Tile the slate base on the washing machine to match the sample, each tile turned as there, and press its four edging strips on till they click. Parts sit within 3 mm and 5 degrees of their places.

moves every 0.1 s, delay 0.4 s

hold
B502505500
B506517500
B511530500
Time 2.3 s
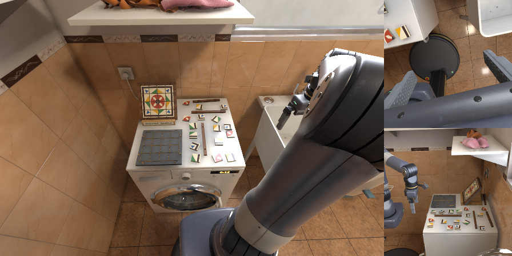C548 R593603349500600500599500511110e546525282

B514536499
B512531499
B507519500
hold
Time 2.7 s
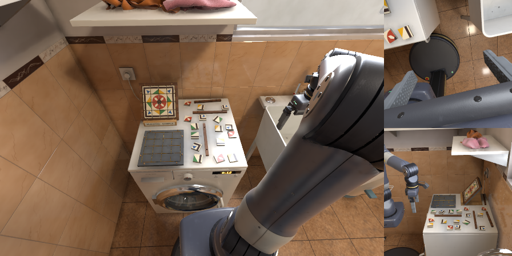C548 R593603349500600500599500511110e546525282

hold
hold
hold
R498501500500499500500
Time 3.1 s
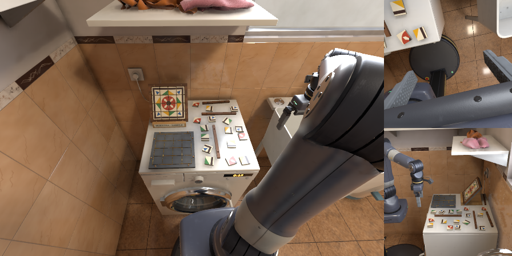C548 R594603349500600500599500511110e547525282

R493506501502494500500
R485514503505488501500
R472526506509478503500
R461536509512468505500
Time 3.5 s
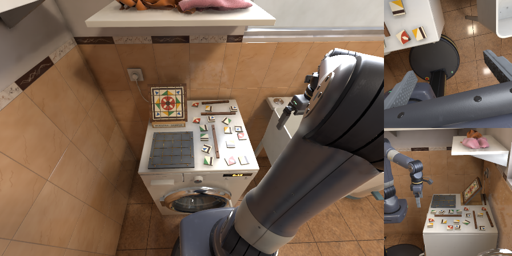C548 R593603349500600500599500512110e546525282

R454542509513463507500
R452542509512462509500
R451543508511461511500
R451543507510461513500
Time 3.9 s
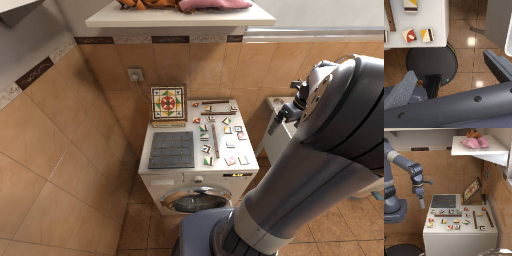C548 R584612351496600509593501536110e544524280

R452542506508462514500
R454539505506464514500
R465529503504473511500
R479518501502483507500
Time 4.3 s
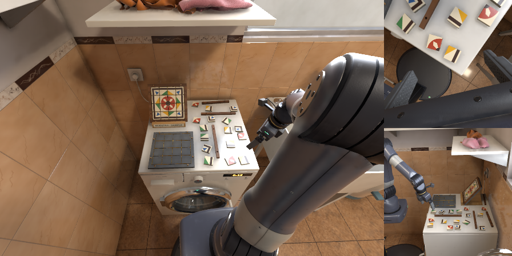C548 R563631355474595517558502581110e545525284

R489509500501491504500
hold
hold
hold
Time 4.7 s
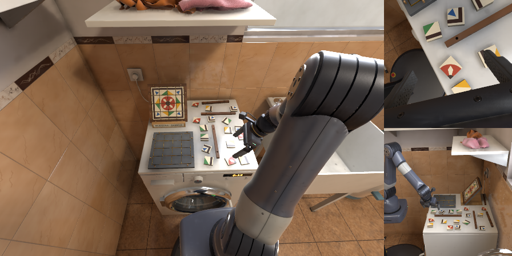C548 R546645357452587506515501599110e550531300

hold
R502501509500504500460
R505503521500509499460
R509506538500515498460
R512508552499521498460
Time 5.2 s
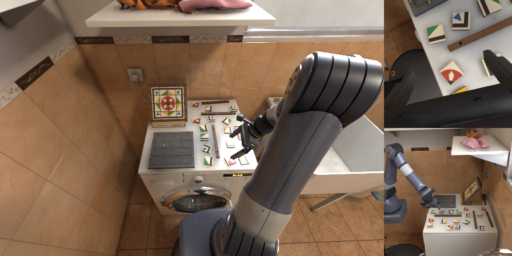C548 R545647357450586504511501599110e551532304

R514509560499525498464
R515509563500527497500
R515509563500527497500
R515509564499527497500
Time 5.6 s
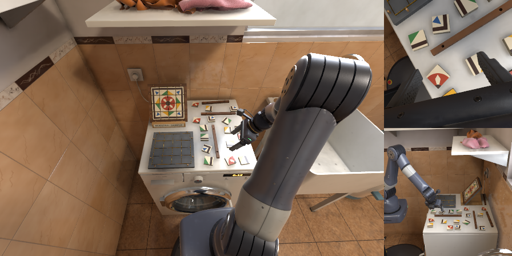C548 R547649369453587512527501596087e552535308

R516509563499527498500
R516509563499527498500
R516509563499527498500
R515509561499526498500
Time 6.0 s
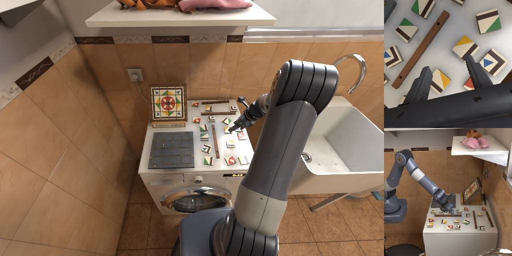C548 R553653397464589527562502578055e554543319

R516509562499527498500
R516509561498526498500
R513508552499523499500
R511507542499519499500
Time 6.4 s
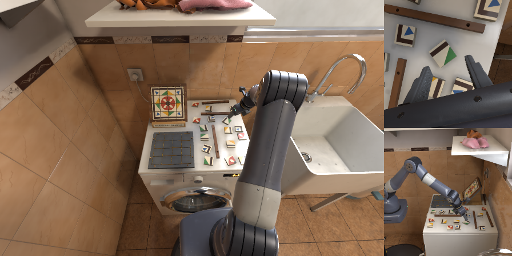C548 R560657423479591536587502549055e554555333

R510507536499516499500
R507512524500511499500
R503516512500506500500
R501509504
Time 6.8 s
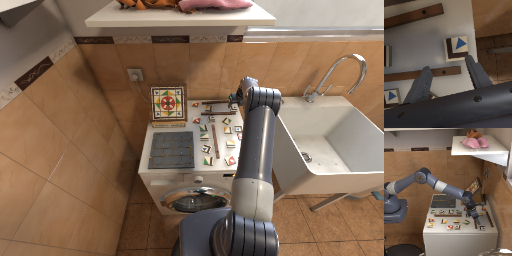C548 R566661447493592537599501515055e553575346

R501503501
hold
hold
hold
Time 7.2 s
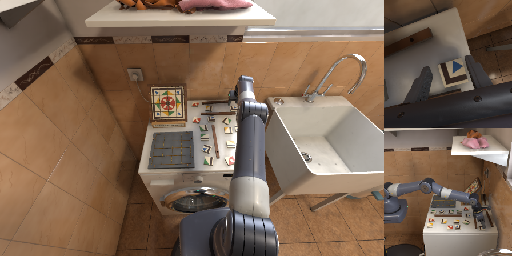C548 R568667456499593536600501501055e552594353

hold
hold
R500498498
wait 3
R500501497501499500500
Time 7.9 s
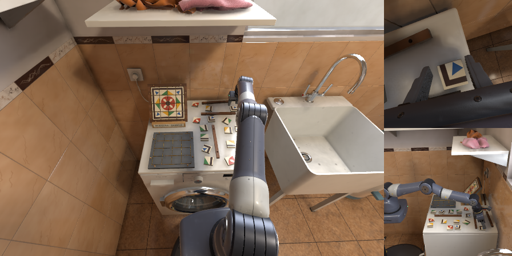C548 R568667456499593537600501501055e552596353

R500503495
R500503494500498499500
R500504495500498499500
R500506497
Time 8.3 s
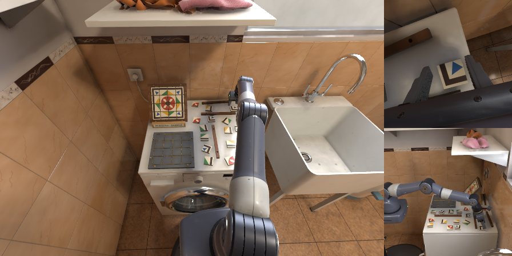C548 R568667456499593537600501501055e552595353

R501507498
R500507499
R500505499
R500503499
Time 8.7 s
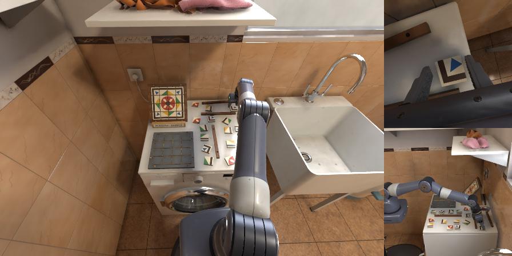C548 R568669454499593537600500503055e552592352

R500502499500500500485
hold
hold
hold
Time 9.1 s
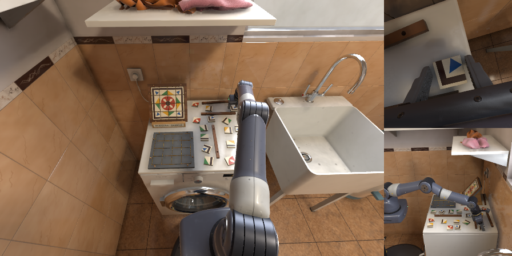C548 R568672454499593537600500503055e553593353

R500497499
R500490499500500500495
R498481497
R486472490500505500500
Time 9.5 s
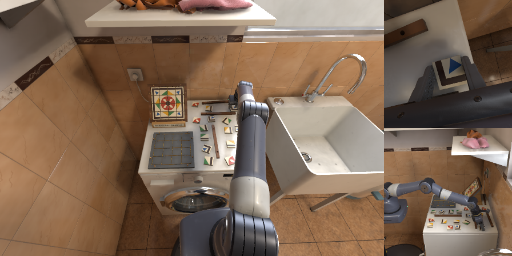C548 R568672454499593537600500503044e553594353

R472468483500511500500
R459476476500516500500
R451488471500520500500
R447494469500521500500
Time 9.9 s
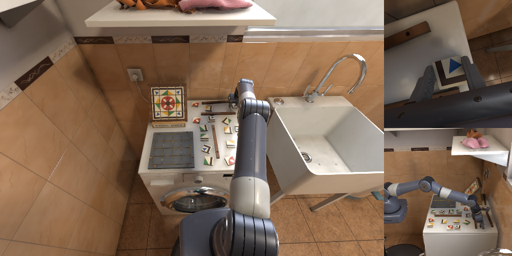C548 R567667453499593537600500502044e552591352

R447494469500521500500
R448494468499522500500
R448494468499522501500
R448495469500521501500
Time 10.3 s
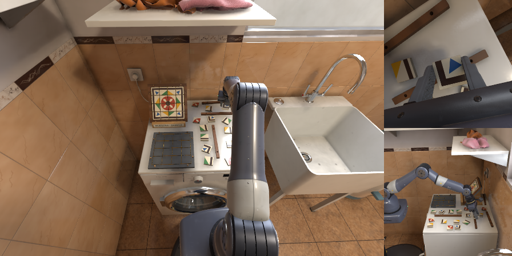C548 R549659443509593537597500477044e541571346

R447494468500522500500
R448495468500522500500
R448495469500522500500
R447498468500522501500
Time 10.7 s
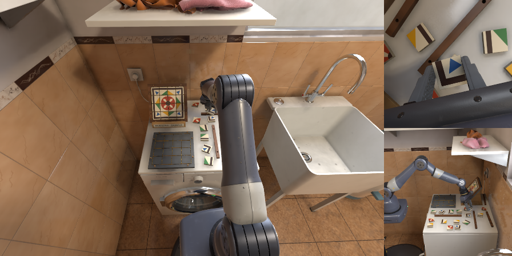C548 R526657430520593532585500447044e527560339

R447499468500521501500
R447501468499522500500
R447503469499522500500
R447506468500521500500
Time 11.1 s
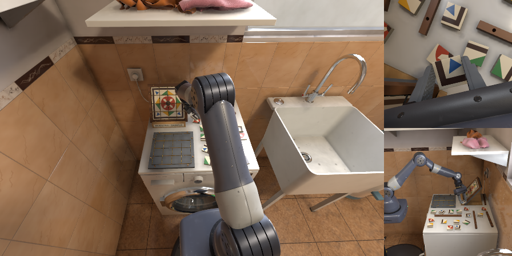C548 R503655416530592524564500423044e512557334

R447509468500521501500
R450510469500521501500
R454511472500519500500
R468513481500513500500
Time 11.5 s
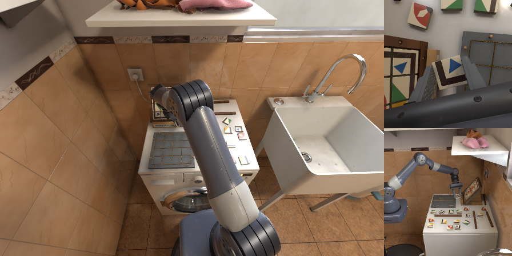C548 R480656403536592513536500407044e499561331

R484514490500507501500
R496508496
hold
hold
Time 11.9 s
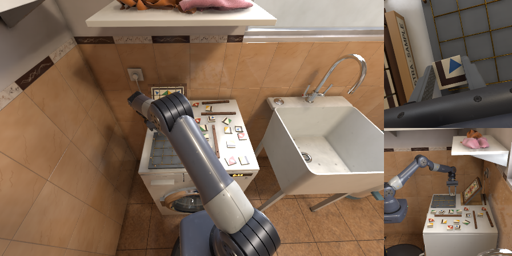C548 R459661390538592503508500400044e486569329

hold
hold
hold
R502499500
hold
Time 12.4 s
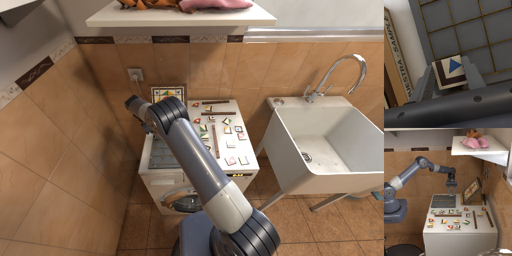C548 R456664389537593501504500400044e483573329

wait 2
R501503498
R501507497
R501507497
R501505498
R501503499
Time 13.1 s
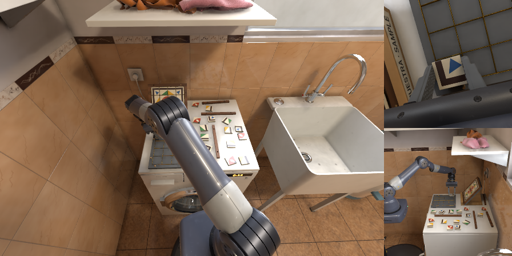C548 R457665389537593501504500400044e483573329

R501501499501500500510
R501500499501500500509
R500499499
hold
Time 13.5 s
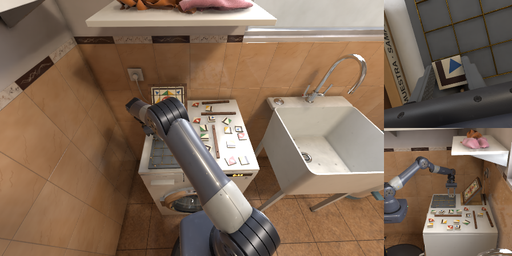C548 R457668388538593501504500400044e483574329

R501498500
R502491500
R507483500500498501500
R524483503500492503500
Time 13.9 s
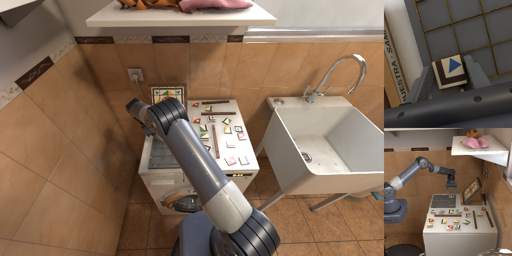C548 R457668388538593502504501400053e483574329

R542488507499485504503
R554494510499480505500
R558498511499478505500
R559499511498478505500
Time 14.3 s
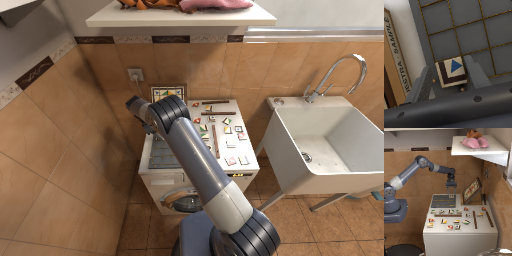C548 R459664389537593503507501400053e484571329

R558499511498478505500
R559499510498478505500
R558499509497479505500
R558500510496478504500
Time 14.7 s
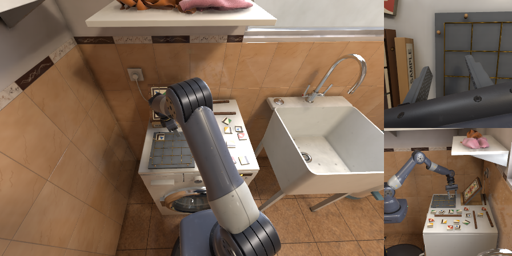C548 R481662394528595511536500407056e498558328

R558500510496478503500
R559499510496478503500
R558499509496478503500
R559500509495478503500
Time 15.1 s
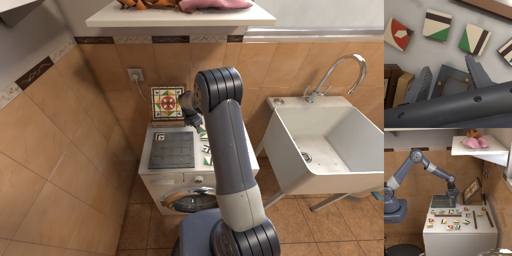C548 R506662399516598514564500423056e514550328

R559500509495478503500
R558500509495478502500
R558499508495478501500
R557500508495478501500
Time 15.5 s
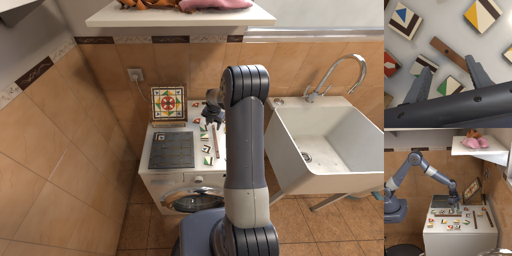C548 R532662403507599511586500448056e529550331

R553502507496480500500
R535508505497487500500
R517512502498494500500
R505509500
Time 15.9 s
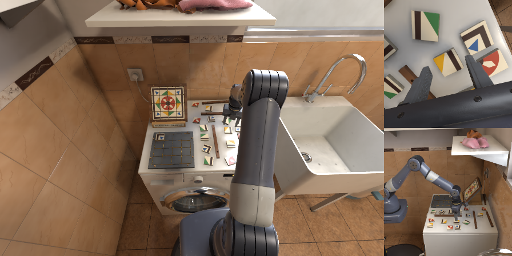C548 R557662407501600504598500479056e544555335

hold
R500499499501500499500
hold
hold
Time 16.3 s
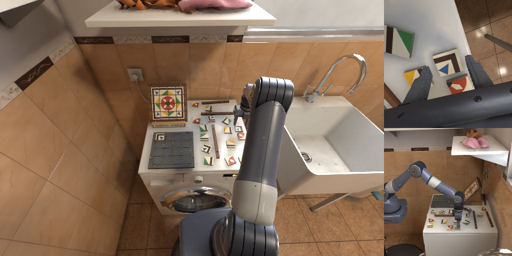C548 R570666409499600500600501495056e553563339

hold
hold
R499499499
R498499499
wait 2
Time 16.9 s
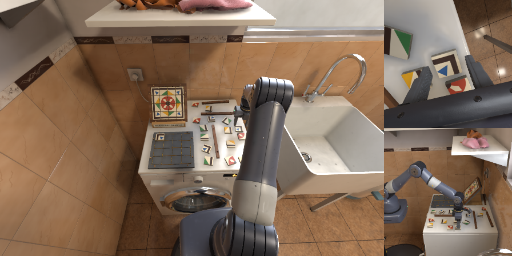C548 R570667410500600501600500495056e553563339

hold
R500500498500499500500
R499503498
R499509499
R499513499
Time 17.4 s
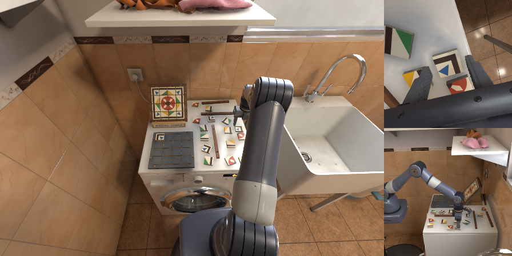C548 R570667410500600501600500495056e553563339

R500512499
R500509499
R500504499
R500501499500500501484
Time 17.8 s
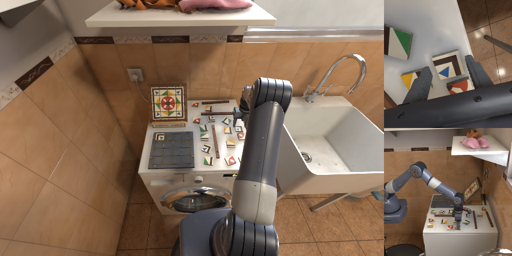C548 R569670409500600500600500496056e553564340

hold
R500500499500500500500
R500499499
R500497499
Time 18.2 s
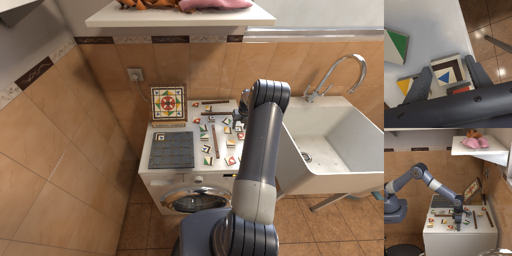C548 R569673409500600500600500496056e553566341

R500490499500500500495
R497480499
R482473495500499500500
R464473490
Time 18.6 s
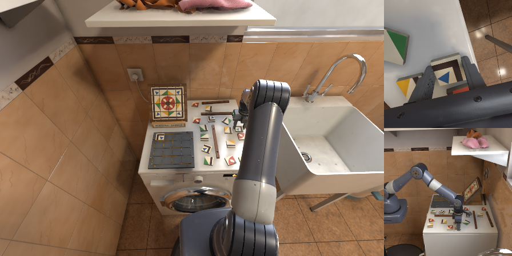C548 R569673409500600500600500496044e553566341

R449482487500499500500
R441493486500498500500
R438499485
R438499485500498501500
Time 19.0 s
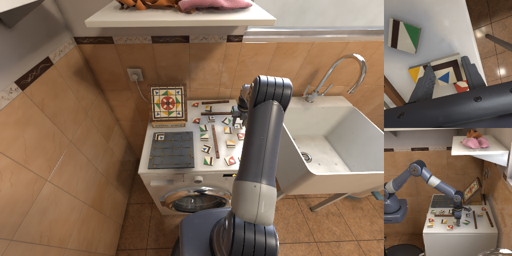C548 R564665408500600500600500497044e551562339

R439499485500498501500
R439499485
R437499485500498500500
R438499485
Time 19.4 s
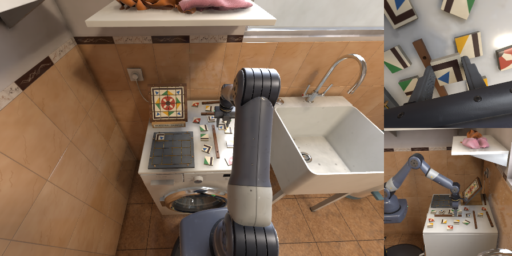C548 R538662402500600500600500499044e538553334

R439499485500498501500
R445500486500498501500
R461506490
R479510494
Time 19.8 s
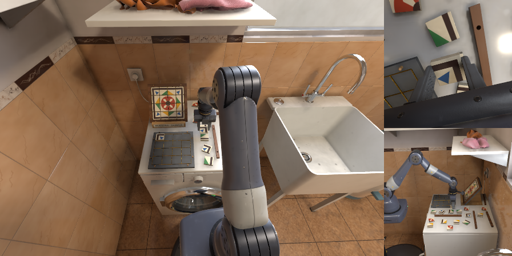C548 R511662396501600500600499502044e525550331

R493508498
hold
hold
hold
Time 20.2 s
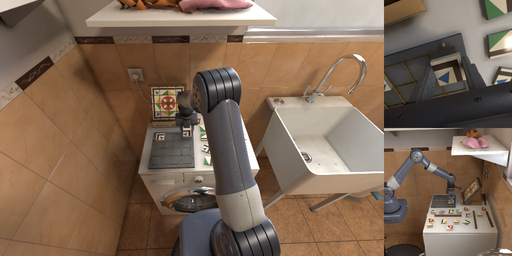C548 R491664391500600500600500504044e514551329

hold
hold
R502499499
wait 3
R501503500
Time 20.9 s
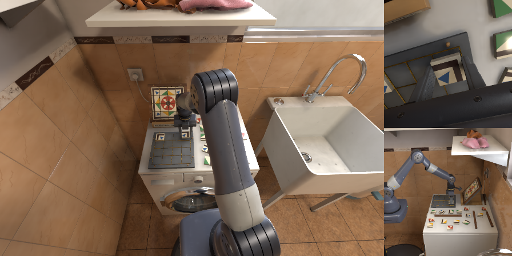C548 R490665391500600500600500504044e512552329

R501508500
R501508500
R501505499
R501503499
R500502499500500500510
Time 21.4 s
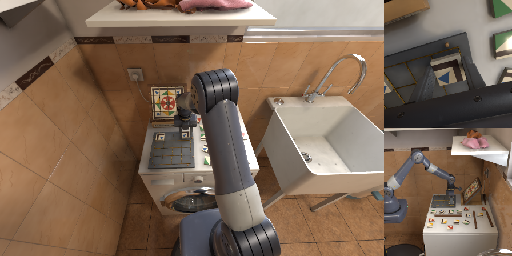C548 R490666391500600500600500504044e512552330

R500500499500500500509
hold
hold
R501498499
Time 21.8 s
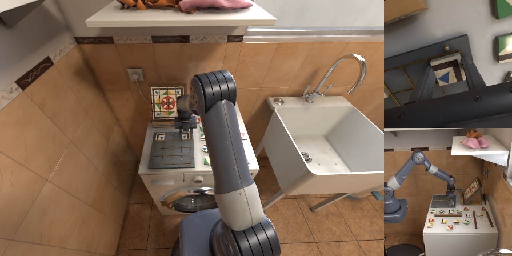C548 R490669391500600500600500504044e512554331

R502491500
R505483503
R518483515
R533489527500499500503
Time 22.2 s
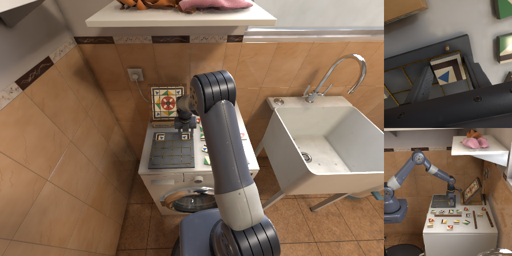C548 R490669391500600500600500504053e512554331

R543495535500498500500
R546498538500498500500
R546499539500498500500
R546499539500498500503
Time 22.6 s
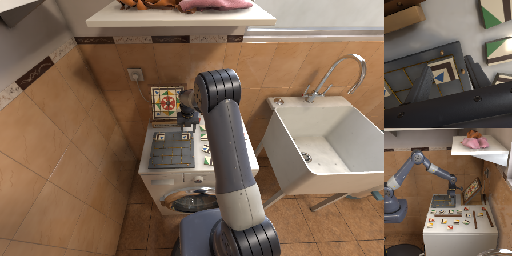C548 R496663396500600500600500504053e514553331

R546500538500498500503
R541502534
R528508523501499499500
R513512510
